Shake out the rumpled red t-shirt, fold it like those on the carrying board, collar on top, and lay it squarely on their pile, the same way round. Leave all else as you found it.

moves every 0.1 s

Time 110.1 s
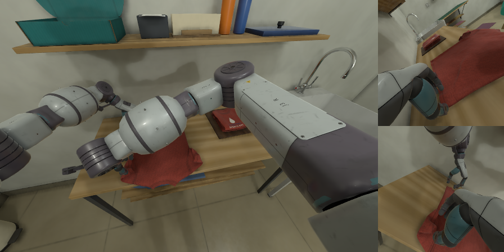C542 R431630327500600500478500598050t521523653i530593654m506593655e538545349 L416636402500600500402500478039t522472653i530412654m506413654e382564292

R500505500i500498500m500498500 L500502500
R500507500t501512498i500493499m500496499 L500505500500500499500e500500500
R500509500t500501500i500498500m500498500 L500507500501500498500
R499511500t500504500i500497500m500497500 L499507501501500498500
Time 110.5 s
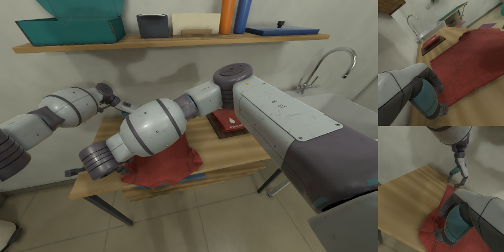C542 R431634327500600500478500598038t522530653i530588654m506589654e537547349 L416638402502600501402502478039t522472653i530412654m506413654e382564292

R499511500t499496501i500502501m500500501 L499507501500500498500
R499511499m500501500 L500507501500500498500
R499512499m500501500 L500508500500500498500
R500512500t500498500 L499508500
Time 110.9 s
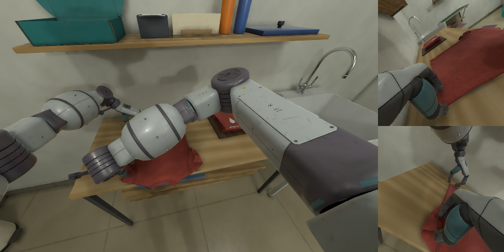C542 R430639327500600500478500598041t521528653i530589655m506589655e536550348 L416641402505600501403505478039t522472653i530412654m506413654e383567292

R500511500 L499507500501500499500
R500509500 L500506501501500498500
R499508499 L500505500
R499506500 L500504500
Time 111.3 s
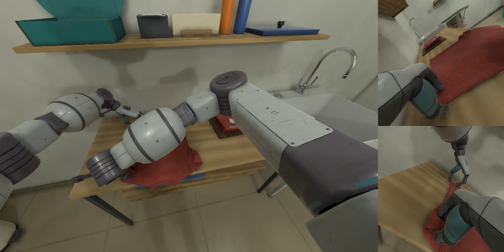C542 R430643327500600500478500598042t521527653i530589655m506589655e536553348 L416644402506600501403507478039t522472653i530412654m506413654e384569292

R500503500
hold
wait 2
Rt500504500i500495500m500496500 L501501501t500497500i500503500m500503500
Rt500505500i500494500m500494500 L502501501t500496500i500504500m500505500
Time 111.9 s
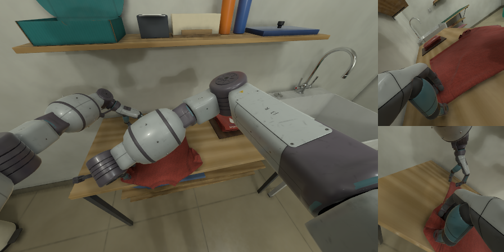C542 R430643327500600500478500598038t521528653i530587655m506587655e536553348 L416644403506600502403506478036t522471653i530414654m506414654e384569293

Rt500505500i500494500 L503501501t500496500i500504500m500505500
Rt500504500i500493500m500494500 L504501501t500496500i500504500m500505500
Rt500504500i500494500m500494500 L504501501t500496500i500504500m500505500
R500499500t500504500i500493500m500494500 L503501500t500496500i500504500m500505500
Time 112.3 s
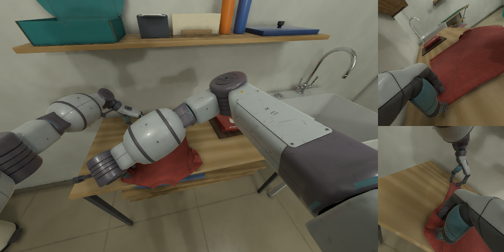C542 R430643327500600500478500598025t521534653i529579655m506580655e536553348 L418644403506600501403506478026t522467653i530419654m506421655e385569293

Rt500504500i500493500m500494500 L503501500t500496500i500504500m500505500
Rt500504500i500493500m500494500 L503501501t500496500i500504500m500505500
Rt500504500i500493500m500494500 L503501501t500495500i500504500m500505500
Rt500505500i500493499m500494499 L503501501t500495500i500504500m500505500
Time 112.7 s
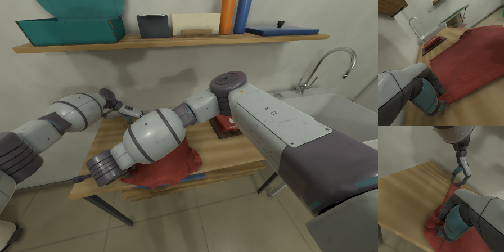C542 R430643327500600500478500598012t522538653i529570655m506572655e536553348 L419644403506600501403506478016t522462653i529424654m506427655e385569293

Rt500505500i500493499m500494499 L503501501t500495500i500504500m500505500
Rt500505500i500493500m500495500 L503501501t500495500i500505500m500505500
Rt500505500m500496500 L503501501t500495500i500505500m500505500
Rt500505500i500495499m500495500 Lt500494500i500505500m500505500
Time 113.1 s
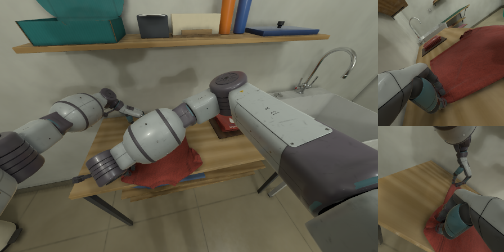C542 R430643327500600500478500598001t522544654i530564655m506566654e536553348 L420644404506600501403506478005t522457654i529430655m506433655e386570293

Rt500506500m500495500 L501501500t500494500i500505500m500506500
Rt500507500m500495500 Lt500494500i500505500m500506500
Rt500505499i500498499 Lt499493499i500505500
Rt501513496i500490497m500497499 Lt499492499i500506499m500503499
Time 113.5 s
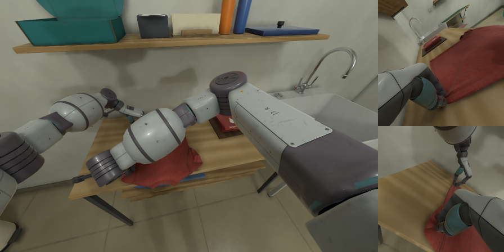C542 R430643327500600500478500598000t521546654i530565655m506561655e536553348 L420644403506600501403506478000t522454654i530434655m506437656e386570293

Rt502524491i499482493m501493496 Lt500492497m500504498
Rt503531487i498477490m501491495 Lt501481493i500512495m500507496
Lt502471488i499519492m501510494
Lt503467487i499520491m501511494
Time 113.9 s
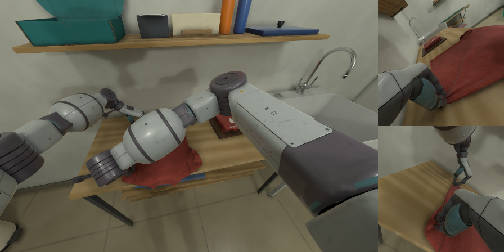C542 R430643327500600500478500598000t521548654i532563655m506560654e536553348 L420644403506600501403507478000t522453654i529435655m506439654e386570293

hold
hold
hold
R500497501 L501500501500500501500
R500494500 L502498501500500503500
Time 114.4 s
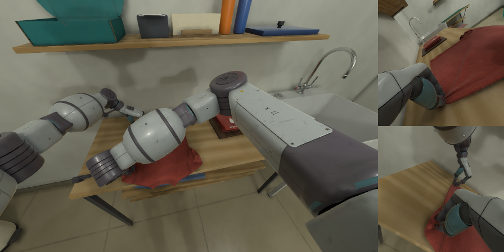C542 R430643327500600500478500598000t521548654i532563655m506560654e536553348 L420644403506600501403506478000t520452654i526434655m505439654e386569293

R500491500 L503496501499500504500e501490504
R501490500 L503495501499500505500
R502489501 L504494501499500506500
R502489500 L504494501499500506500
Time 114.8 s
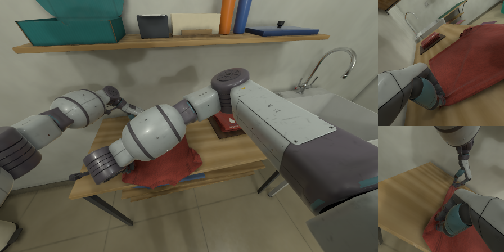C542 R431639327500600500478500598000t521548654i532563655m506560654e537550348 L421643404500600500402500478000t520452654i526434655m505439654e386565295

R503487500 L504493501499500506500
R504487501 L504493501498500506500
R505488502 L504493501498500506500
R507488501 L505493501499500506500
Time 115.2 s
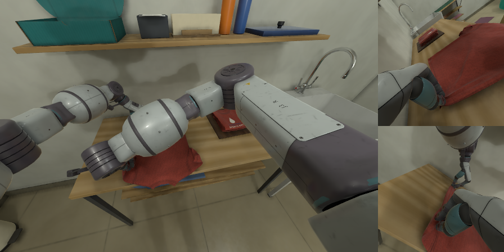C542 R432633327500600500478500598000t521548654i532563655m506560654e539547349 L423640404491600498403490478000t520452654i526434655m505439654e387561297

R508489501 L505495501499500506500
R509489502 L504494501499500505500
R509491502 L503495501499500505500
R507493501 L502496501499500504500
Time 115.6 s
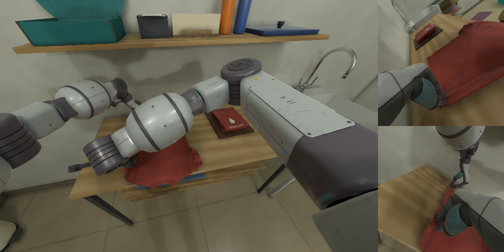C542 R436628328500600500478500598000t521548654i532563655m506560654e543543350 L424637404481598496404481479000t520452654i526434655m505439654e389558299

R504496501 L502498500
hold
hold
hold
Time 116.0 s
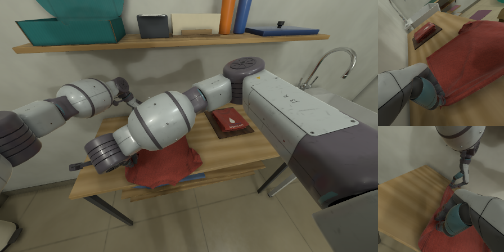C542 R437627328500600500478500598000t521548654i532563655m506560654e544543350 L425636404480598495404479479000t520452654i526434655m505439654e389557299

hold
hold
hold
R503498501 L500500501500500503500
R506496501 L501499501499500505500
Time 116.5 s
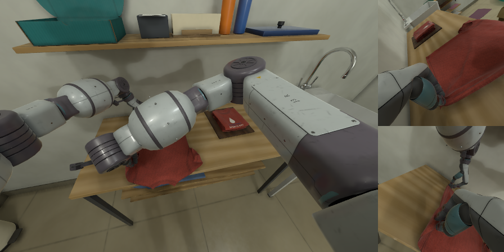C542 R438626329500600500478500598000t521548654i532563655m506560654e545542350 L425636405477597495405477479000t520452654i526434655m505439654e390557299

R508495502 L503499501498500506500
R509495502 L503500500498500507500e508490507
R510495502 L503500500498500508500
R510496502 L503498501499500509500
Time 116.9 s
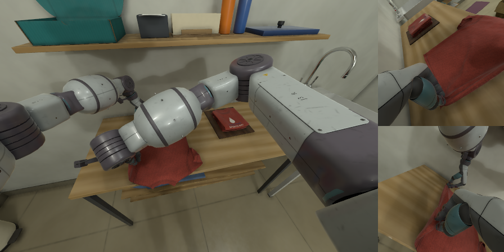C542 R442624330500600500478500598000t521548654i532563655m506560654e549541350 L425636405467594492408466480000t520452654i525434655m505439654e393553302

R511496502 L503499501499500510500
R512497502 L503499501498500510500
R513497503 L503500501498500510500
R513498503 L505500501498500511500
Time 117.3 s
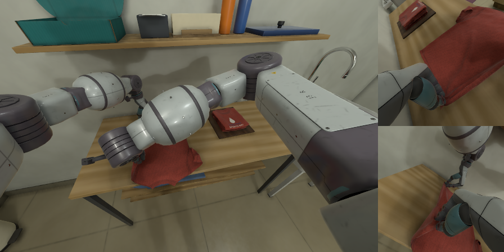C542 R447623331500600500478500598000t521548654i532563655m506560654e554539351 L426636405453588490414452481000t520452654i525434655m505439654e398550305

R514499503 L504501500497500511500
R514499503 L505500501497500511500
R514500503 L504500501498500512500
R515502503 L505500502498500512500e523492510
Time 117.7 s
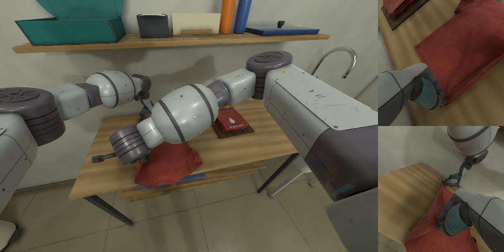C542 R453622332500600500478500598000t521548654i532563655m506560654e561539350 L427635405441579487422439483000t520452654i525434655m505439654e406548310

R516505503 L504501501498500512500
R517507504 L505501501498500513500
R517508504 L505502501497500512500
R516509504 L505501501497500511500
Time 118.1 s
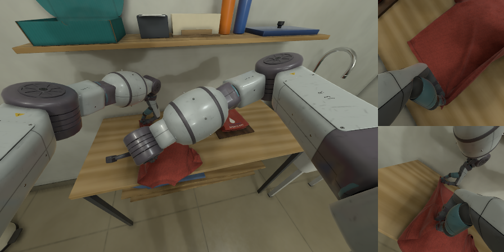C542 R460625334500600500478500598000t521548654i532563655m506560654e569540350 L429636405427567484435426486000t520452654i525434655m505439654e417547314

R515510503 L504501501498500511500
R515510503 L504502501498500511500
R513510502 L505502501498500510500
R513510502e512502498 L505503501498500510500
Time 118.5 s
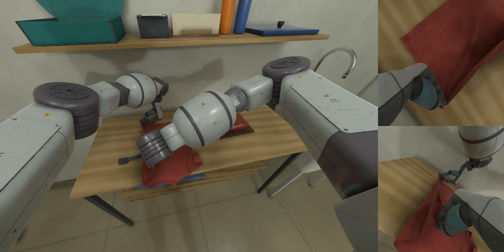C542 R467630335500600500478500598000t521548654i532563655m506560654e575542349 L430636406417552481449415489000t520452654i525434655m505439655e427549317

R512509503e511501498 L504503501498500510500
R510509503e510504498 L504504501499500509500
R510510502e510505498 L504504501499500509500e522513503
R509509502e509504498 L504503502498500509500e524516501
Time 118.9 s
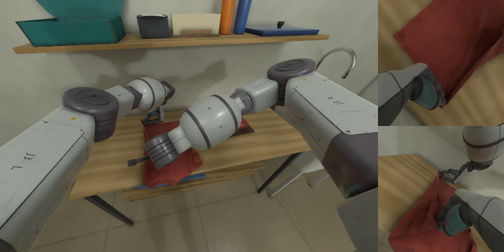C542 R472634336500600500478500598000t521548654i532563655m506560654e580544349 L431637406411540480461408491000t520452654i525434655m505439655e437553319

R508509501e508504498 L504504501498500508500e523516501
R508509501 L504502501499500508500e522514500
R507508502 L504502501499500507500e522514500
R506508501 L503503500498501506500e522514500
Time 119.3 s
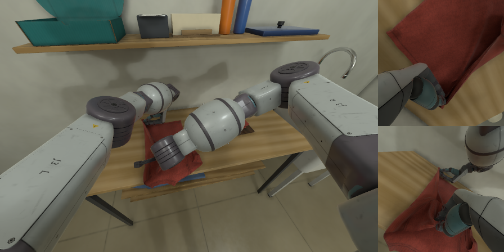C542 R475638337500600500478500598000t521548654i532563655m506560654e583545348 L433638406407530479471405493000t520452654i525434655m505439655e447559319

R505508500 L503503500498501506500
R503506501 L502502501499500505500
R502504501 L502502500500500503500
hold
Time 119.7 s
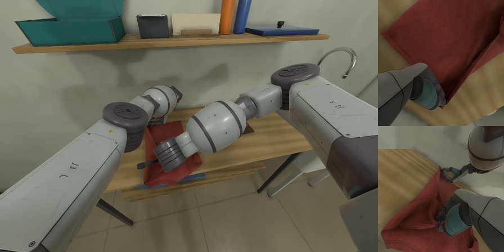C542 R476641337500600500478500598000t521548654i532563655m506560654e584547347 L433639406405524479476403495000t520452654i525434655m505439655e455564319

hold
hold
hold
hold
hold
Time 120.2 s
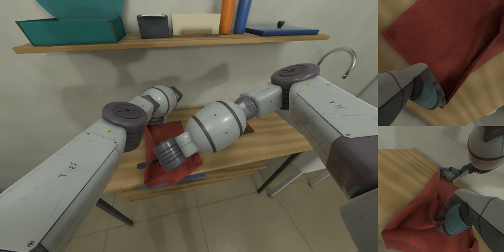C542 R476640337500600500478500598000t521548654i532563655m506560654e585547347 L433639406405524479476403495000t520452654i525434655m505439655e455564319

R499501499 L501500500
R499502499 L503500500e501504499
R499504500 L504500500500500499500e500504499
R498504500 L504499500e499502500
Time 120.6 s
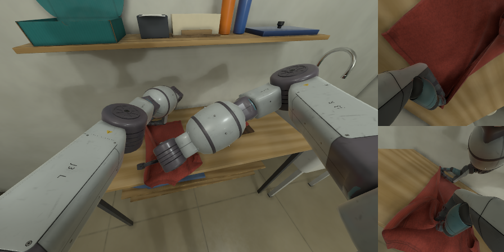C542 R476641337500600500478500598000t521548654i532563655m506560654e584547348 L435639406406525479475403495000t520452654i525434655m505439655e455565319

R498503500 L504499501e501501499
R499503499 L504500500e502502499
R499502500 L502499500500500500500
hold
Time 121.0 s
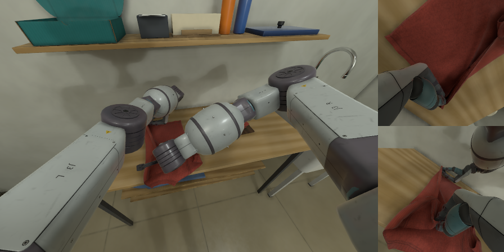C542 R475642337500600500478500598000t521548654i532563655m506560654e583548348 L436638407406525479475403494000t520452654i525434655m505439655e455565318

hold
hold
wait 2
Rt503528488i497480491m500493496 L500499500500500499500t504470487m502509495
Rt502514494i498495497m500504499 L500499500500500498500t503482493i504511495m501500498
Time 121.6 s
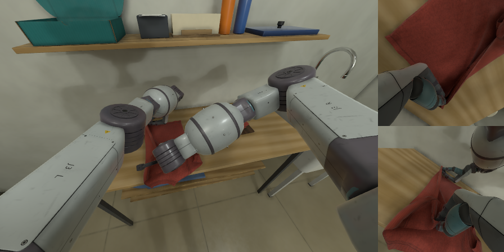C542 R475643337500600500478500598000t520548653i529564655m506560654e583548348 L436638406406526479474404494000t521452654i526434655m505439655e455565318

Rt501491499i500514500m500520501 L500498500t502501498i503495499m501487500e491500499
Rt501478500i501522500m500526501 L500497500501500499500t500512499i503489499m501482500e490501500
R501499500t502475501i500521500m500520500 L500497500501500498500t499515500i501485500m501483500e490500500
Rt500484501i500515499m500513500 L500496500e493500500
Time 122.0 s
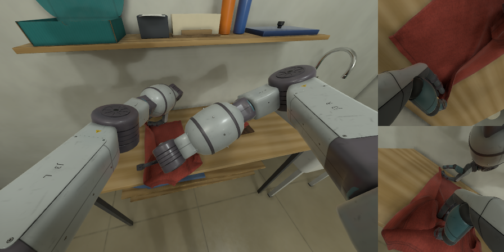C542 R475642337500600500478500598032t521531653i530583655m506584654e583548348 L436637407406529479472404493017t521461653i529424654m506423654e450565318

Rt500495500 L501498499500500499500t500504500i501495500m500495500e494501500
R500500500i500502500 L501498500500500498500e493500500
R500498501t500501500 L500497501500500496500t500499500i500501500
L501496500501500493500
